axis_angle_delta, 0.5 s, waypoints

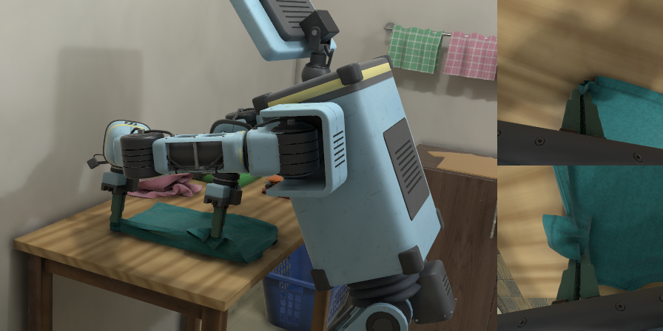R 290 99 869, 0 19 -98, 1 -98 -19, 4. L 586 99 843, 0 18 -98, 2 -98 -18, 3. Base. Camera -366 1504 1461, 37 -89 -26, -91 -40 8

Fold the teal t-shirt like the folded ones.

right position: 0.0 -4.6 0.9; rotation: 0.95 0.07 -0.29 5.4; gripper: 0.3
left position: 0.1 -3.3 0.6; rotation: 1.00 0.01 0.00 5.6; gripper: 0.2
base: 0.0 0.0 0.0
